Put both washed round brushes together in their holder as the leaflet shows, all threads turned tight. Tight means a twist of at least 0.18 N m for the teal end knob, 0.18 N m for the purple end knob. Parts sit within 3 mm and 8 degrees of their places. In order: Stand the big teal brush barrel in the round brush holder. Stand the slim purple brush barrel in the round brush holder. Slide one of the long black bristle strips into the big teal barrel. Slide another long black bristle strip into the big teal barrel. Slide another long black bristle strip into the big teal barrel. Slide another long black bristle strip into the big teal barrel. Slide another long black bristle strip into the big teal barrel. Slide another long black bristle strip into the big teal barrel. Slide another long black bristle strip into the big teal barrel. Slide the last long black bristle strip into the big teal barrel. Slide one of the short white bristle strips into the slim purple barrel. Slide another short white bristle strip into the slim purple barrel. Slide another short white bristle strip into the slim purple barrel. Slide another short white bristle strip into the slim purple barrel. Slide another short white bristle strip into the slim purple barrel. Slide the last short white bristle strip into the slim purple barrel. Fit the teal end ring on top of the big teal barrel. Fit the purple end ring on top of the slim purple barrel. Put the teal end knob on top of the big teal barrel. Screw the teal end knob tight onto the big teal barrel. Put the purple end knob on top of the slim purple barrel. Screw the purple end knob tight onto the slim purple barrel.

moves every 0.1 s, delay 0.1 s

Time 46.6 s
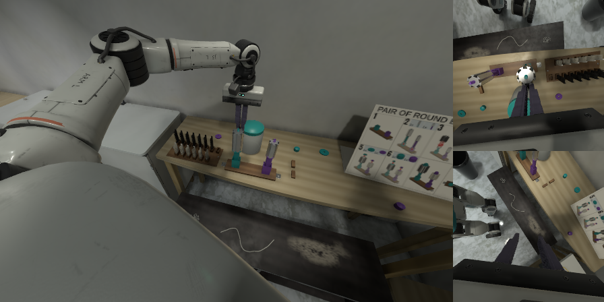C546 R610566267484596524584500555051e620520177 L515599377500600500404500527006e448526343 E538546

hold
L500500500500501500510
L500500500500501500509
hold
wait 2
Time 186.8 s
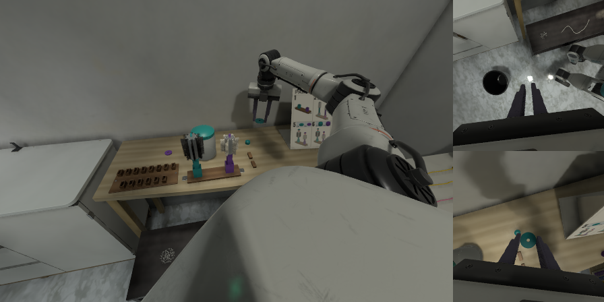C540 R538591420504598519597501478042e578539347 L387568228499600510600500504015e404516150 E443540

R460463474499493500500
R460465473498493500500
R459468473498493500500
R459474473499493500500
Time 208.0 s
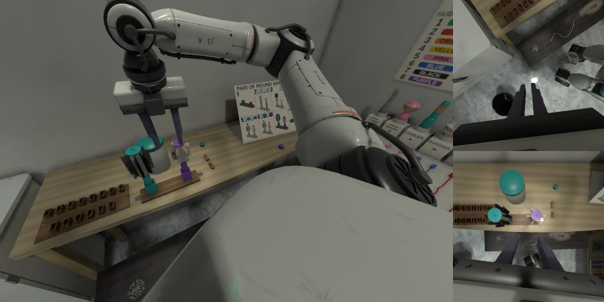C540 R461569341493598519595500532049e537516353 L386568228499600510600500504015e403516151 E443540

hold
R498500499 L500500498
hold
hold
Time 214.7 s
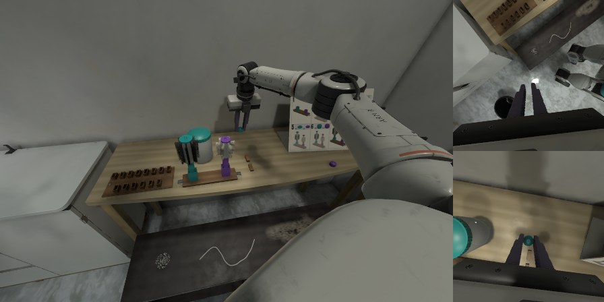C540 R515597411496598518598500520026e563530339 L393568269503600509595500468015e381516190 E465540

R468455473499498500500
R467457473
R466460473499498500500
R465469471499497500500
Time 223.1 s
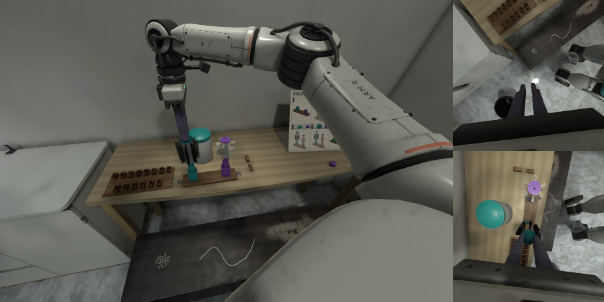C540 R467576361500600500512500401026e537515335 L393568269503600510595500468015e381517190 E465540

R500501500
hold
hold
R500501500500499500510
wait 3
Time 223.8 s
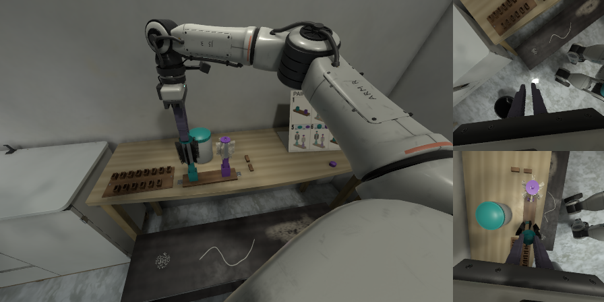C540 R467576360500600500511500401028e537515335 L393568269503600510595500468015e381517190 E465540

hold
hold
R500499500500492500500
R500500500500478500500
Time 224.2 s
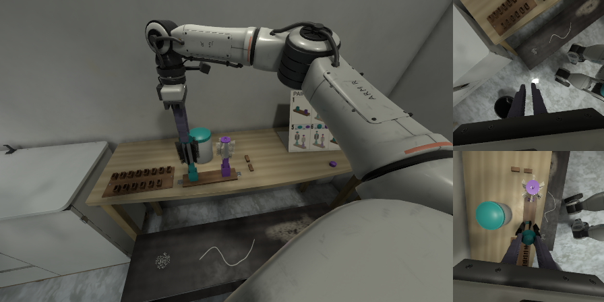C540 R467576360500600500513500401036e537515335 L393568269503600510595500468015e381517190 E465540

R500500500500465500500
R500500500500456500500
R500500501500452500500
R500500500500450500500e501501500
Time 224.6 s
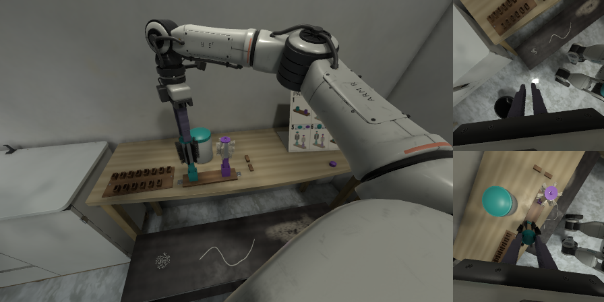C540 R467576360500600500564500423036e537517335 L393568269503600510595500468015e381517190 E465540

R500500500501450500500
R500500500501450500500
R500500500500450500500
R500500500500450500500
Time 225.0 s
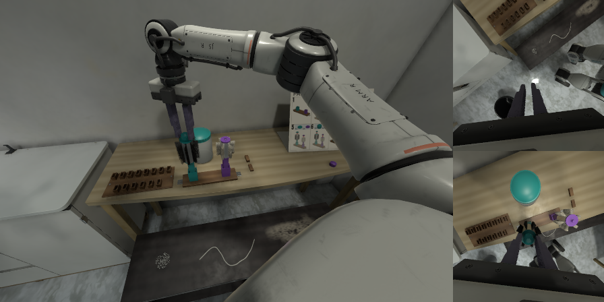C540 R467576360500600500599500488036e537518336 L393568269503600510595500468015e381517190 E465540

R500500501500450500500
R500500500500450500500
R500500500500450500500
R500500500500450500500
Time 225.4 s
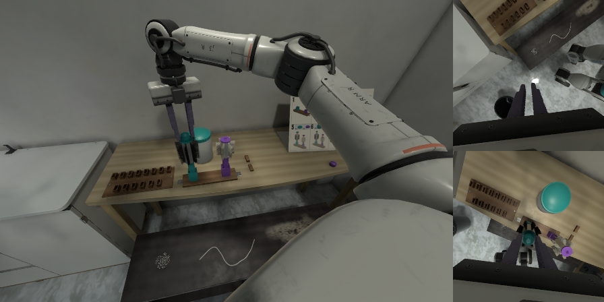C540 R467576360500600500580500560036e538519336 L393568269503600510595500468015e381517190 E465540

R500500500500450500500
R500501500500450500500
R500500500500450500500
R500500500500450500500e499499500
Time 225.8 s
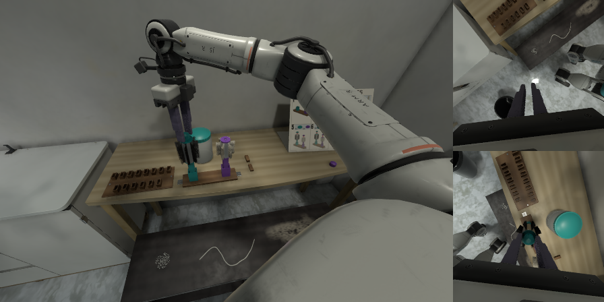C540 R467576361500600500517500599036e537521337 L393568269503600510595500468015e381517190 E465540

R500500500500450500500
R500500500500450500500
R500500500500450499500
R500500500500450500500
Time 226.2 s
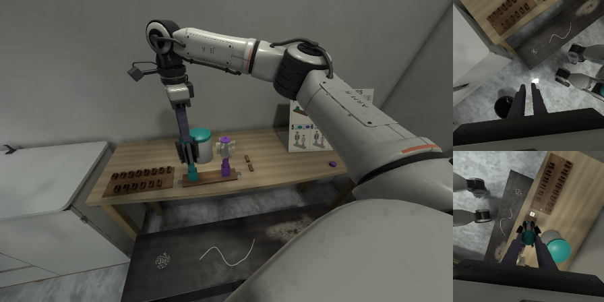C540 R467576361500600500445500583036e537522337 L393568269503600510595500468015e381517190 E465540

R500500500500450500500
R500500500501450500500
R499500500500450500500
R500500500500450500500
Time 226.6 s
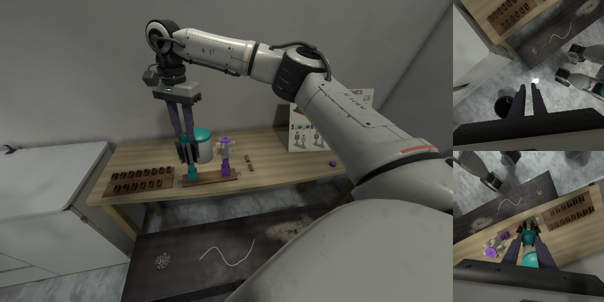C540 R467576360500600500402500522036e537523337 L393568269503600510595500468015e381517190 E465540

R500500500500450500500
R500500500500450500500
R500501500500453499500
R500501500501457500500
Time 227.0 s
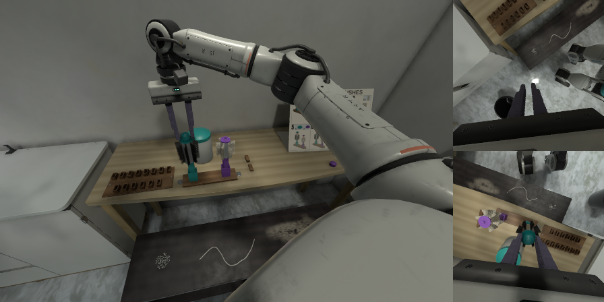C540 R467576361500600500414500450036e537524337 L393568269503600510595500468015e381517190 E465540

R500500500501468500500
R500499500500485500500
hold
R500500500
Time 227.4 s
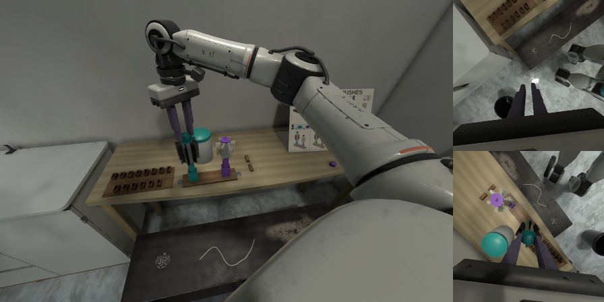C540 R467576361500600500438500421036e537525337 L393568269503600510595500468015e381517190 E465540

R501500500500500500484
hold
R500500500
hold
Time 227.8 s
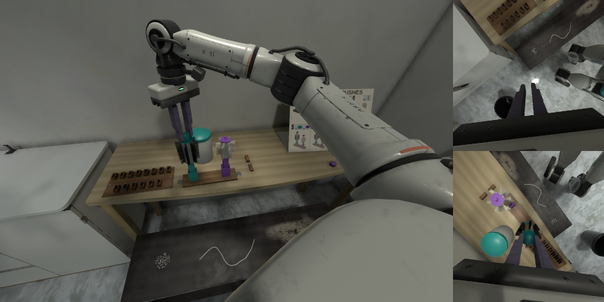C540 R467576360500600500438500421026e537525337 L393568269503600510595500468015e381517190 E465540

hold
hold
R500500500500508500490
R500500500500522500500e501494499
R500500500500535500500
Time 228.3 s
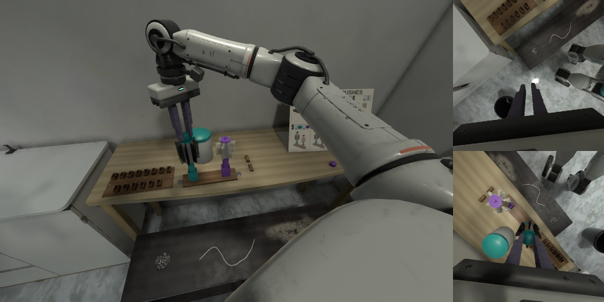C540 R467576360500600500427500432026e537524337 L393568269503600510595500468015e381517190 E465540

R500500500500545500500
R500500500500549500500
R500500500500550500500
R500500500500550500500
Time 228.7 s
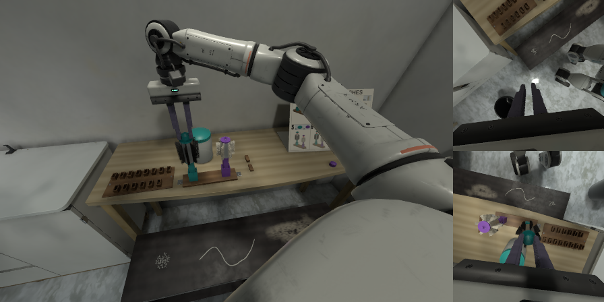C540 R467576360500600500400500496026e537523337 L393568269503600510595500468015e381517190 E465540

R500500500500550500500
R500500500500550500500
R500500500500550500500
R500500500500551500500
